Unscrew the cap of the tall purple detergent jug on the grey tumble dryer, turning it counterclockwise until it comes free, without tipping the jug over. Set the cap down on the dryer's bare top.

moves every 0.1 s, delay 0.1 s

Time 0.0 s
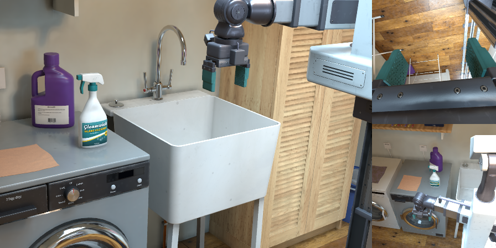C519 R530586581500600500581500559094e552537592

hold
B503500504
B511500513
B522500526
B533500539
B544499551
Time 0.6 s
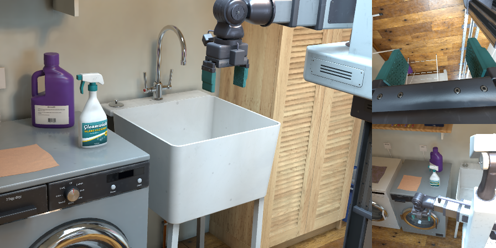C519 R528586579500600500577500564094e550537591

B552497561
B559494570
B562491576
B563487579
B562484580
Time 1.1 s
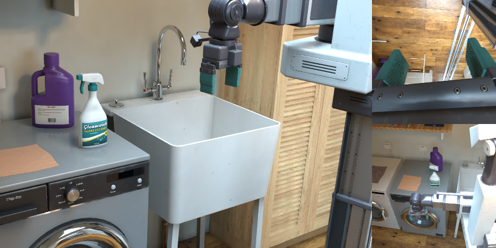C519 R526586576500600500561500579094e545537593

B559481579
B555479577
B548478571
B541478564
B533481554
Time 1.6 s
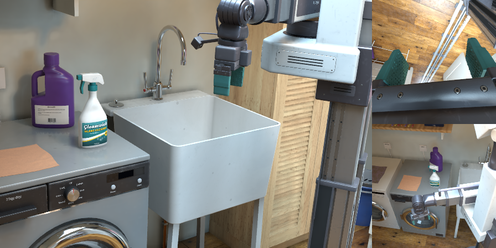C519 R533586576500600500535500594094e547537597

B524485542
B510492529
B502498516
hold
hold
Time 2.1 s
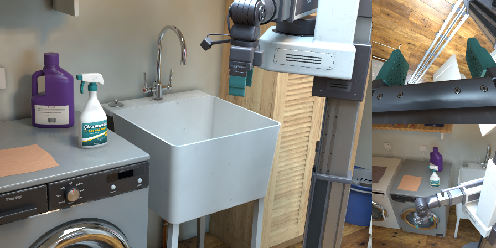C519 R540586574500600500526500597094e550537597

hold
hold
hold
hold
hold
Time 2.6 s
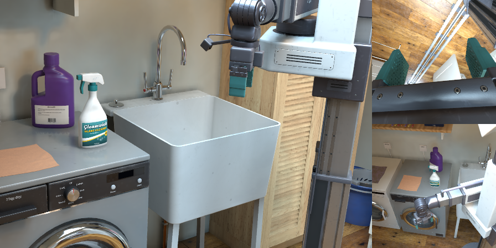C519 R539586575500600500526500596094e550537597

hold
hold
hold
hold
R491500510500501500500
R481500522500503501500
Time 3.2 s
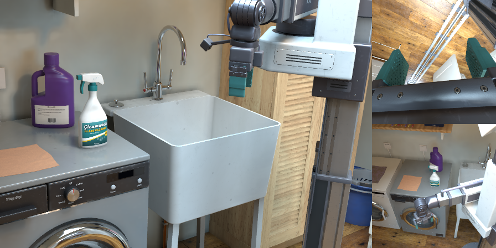C519 R539586575500600500526500596094e549537598

R469500535500504501500
R462500543501505501500
R456500550501506502500
R453500552501506502500
R452500553501506502500
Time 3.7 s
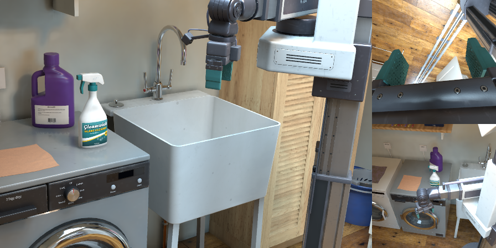C519 R521586594498600500534500594094e536537616

R452500553502506502500
R452500553502506503500
R452500554502507503500
R453500553501507502500
R452500554501506502500
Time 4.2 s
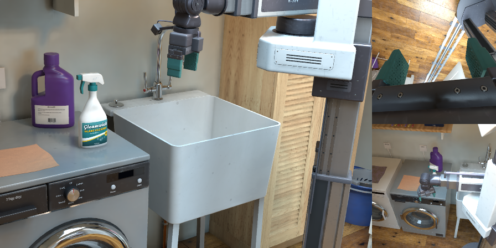C519 R498586620496600502544500590094e518537636

R452500553502506502500
R451500554502506503500
R452500553502507502500
R452500553502507502500
R452500553502506502500
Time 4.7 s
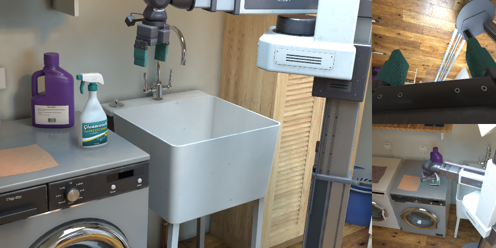C519 R474586646494600503553500585094e498537655

R452500553502506502500
R452499554502506502500
R452499553502507502500
R452500553502506502500
R452500553502506502500
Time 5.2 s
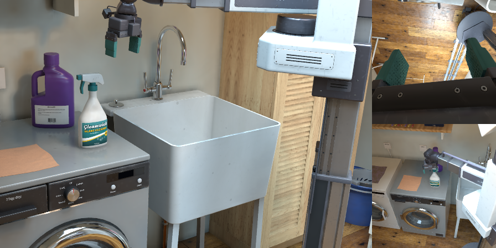C519 R450585672492599506562500579094e476537674

R451500554502506502500
R451499554502507502500
R451499554502507502500
R452499554502506502500
R452499553502506501500
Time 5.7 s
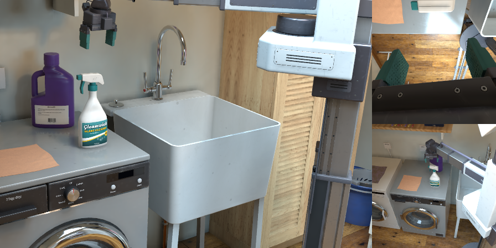C519 R426585698490599509570500571094e453537695

R453499552502506501500
R455499550502506501500
R460499545502505502500
R468499535502504502500
R477499525501503501500
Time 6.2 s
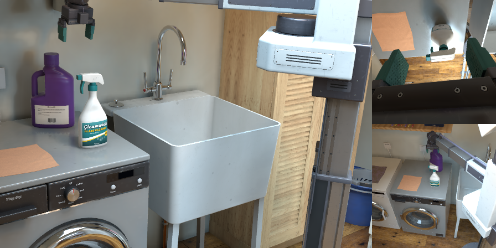C519 R404585722489599512576500565094e433537713

R487499514
hold
hold
hold
hold
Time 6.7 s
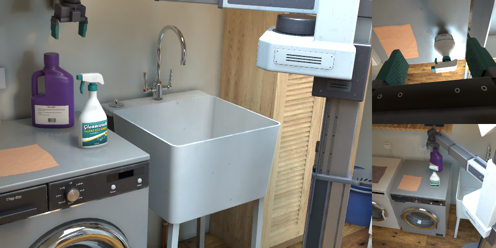C519 R400585726489599513578500563094e430537716

hold
hold
R500500499
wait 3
R500502500
R500507500e500507500
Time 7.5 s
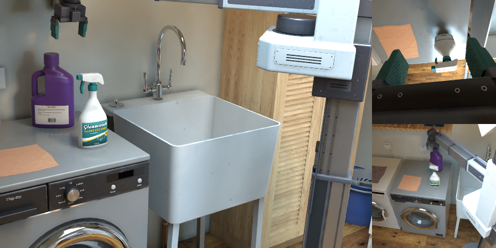C519 R400585726489599513578500563094e430537716

R500514500e500515500
R500522500e499520500
R500529500e499524501
R500531500e499525501
R500530500e499524500
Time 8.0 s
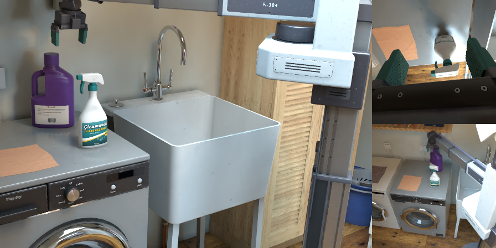C519 R400594726490599513578500563094e429547716

R500530500e499524500
R500531500e499524500
R499530500e499524500
R500530500e500524500
R500530500e500524500
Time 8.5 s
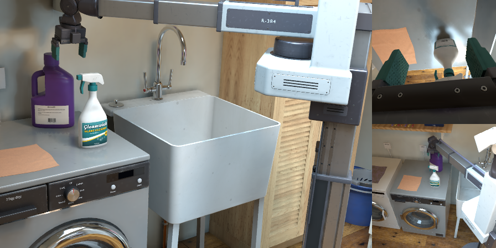C519 R400606726490599513578500563094e429559716

R500528500e500524500
R500524500e501524499
R500516500e501516499
hold
hold
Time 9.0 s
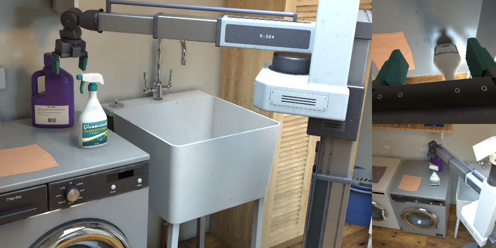C519 R400617726489599513578500563094e429569716

hold
hold
R493499508502500501500
R486499517503500502500
R477498528504501503500
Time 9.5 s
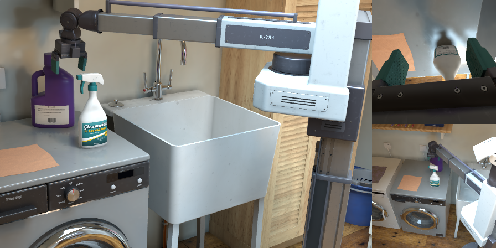C519 R397616729488598515578500563094e428568717

R471498534505501504500
R468497540505500505500
R467497541505500504500
R471498537504500503500
R476499530
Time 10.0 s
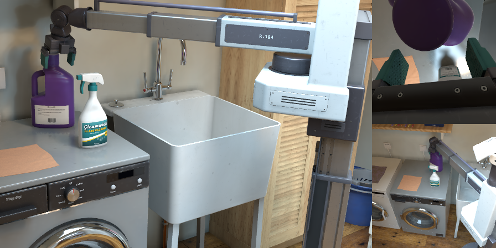C519 R382615747482596523578500563094e415568730

R483499522
R488499516
R494500508
R498500503
hold
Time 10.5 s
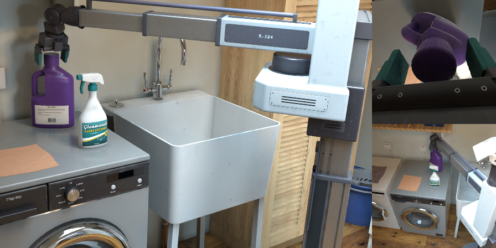C519 R377615754482596523578500563094e410568736

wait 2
R499500500500500500476
R499500501499500500460
R499500501499500500460
R500500501500500500460
R500500500500500500460
R500500499500500500460
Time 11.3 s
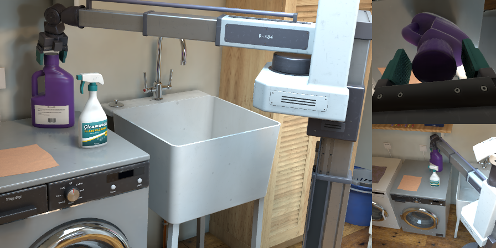C519 R376615754482596523578500563072e409568737

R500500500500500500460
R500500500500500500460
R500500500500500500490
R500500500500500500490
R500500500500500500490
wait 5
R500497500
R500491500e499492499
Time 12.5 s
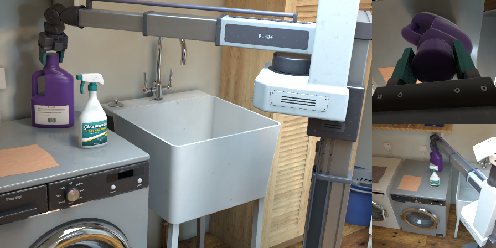C519 R376615754482596522578500563057e409568737

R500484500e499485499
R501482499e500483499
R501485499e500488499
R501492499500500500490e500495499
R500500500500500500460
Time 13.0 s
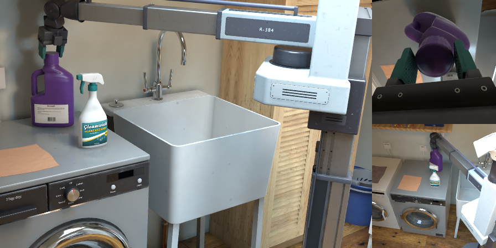C519 R376608754482596522578500562059e409562737

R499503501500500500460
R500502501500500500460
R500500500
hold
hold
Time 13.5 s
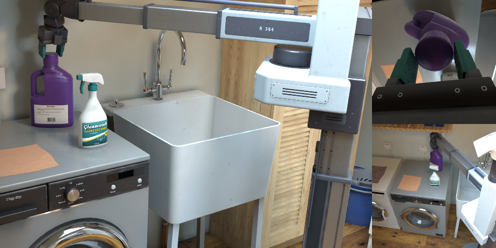C519 R376609754482596522578500563059e409562737

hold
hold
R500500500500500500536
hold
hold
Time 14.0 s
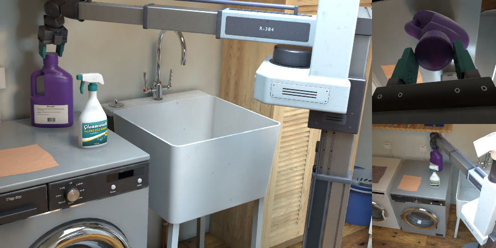C519 R376609754482596523578500562057e409562737

hold
hold
hold
hold
hold
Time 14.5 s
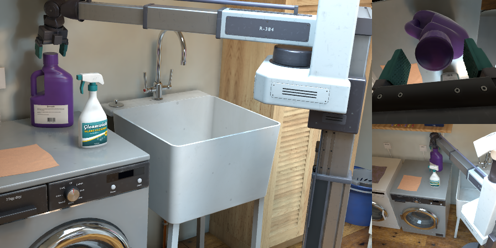C519 R376609754482596523578500562093e409562737

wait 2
R500501500
R500506500e500506500
R500513500e500513500
R500518500e500518500
R500516500e500516500
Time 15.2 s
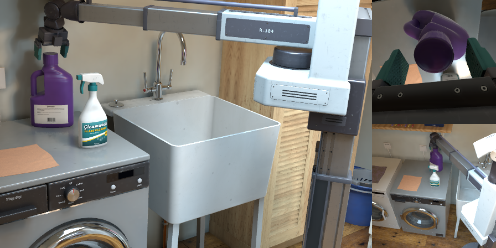C519 R376612754482596523578500562093e409566737

hold
hold
hold
hold
R499500500500500500476
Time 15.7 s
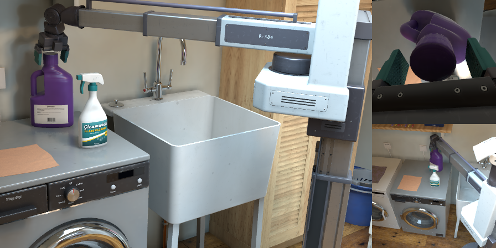C519 R376615754482596523578500562093e409568737

R498500503
R496500505500500500460
R496500504500500500460
R498500502501500500460
R500500500501500500460
R500500500500500500460
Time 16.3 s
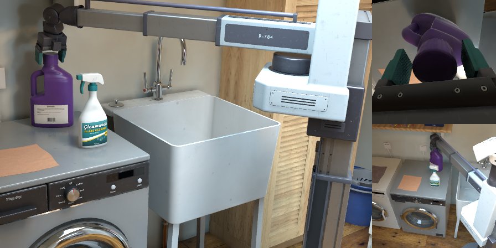C519 R375615756482596523578500562076e408568738

R500500500500500500460
R500500500500500500460
R500500500500500500490
R500500500500500500490
R500500500500500500490
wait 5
R500498500
R500492500e500492500
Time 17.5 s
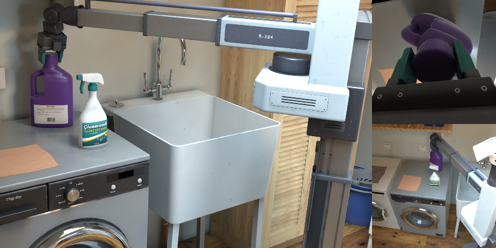C519 R375615756482596523578500562057e408568738

R500485500e500485500
R501481499e500482500
R501484499e500487500
R501492499e500495500
hold
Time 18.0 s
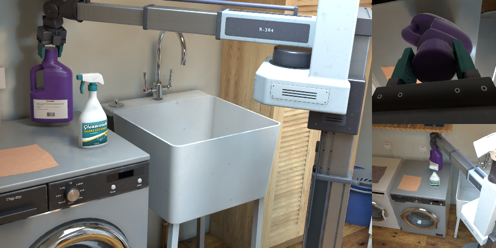C519 R375609756482596523578500562057e408562738

hold
hold
hold
R507499492500494500500
R515499483500488499500
R525499472500481499500
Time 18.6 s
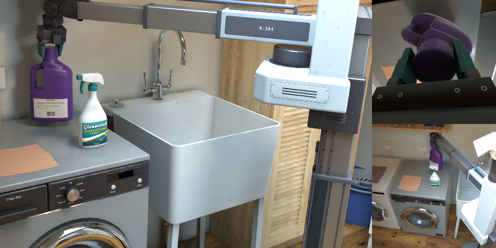C519 R376609754480595522575500566057e411562736

R532500468500477499500
R540500470500473499500
R548500477500471499500
R553500485500471498500
R555500492500471498500
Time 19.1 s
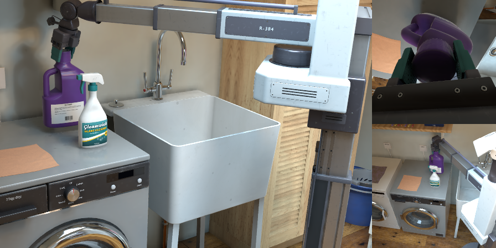C519 R395609741474596513540499592057e435562729

R554501499500471498500
R555500503500471499500
R555500504499471499500
R556500504499471499500
R555501505500471498500
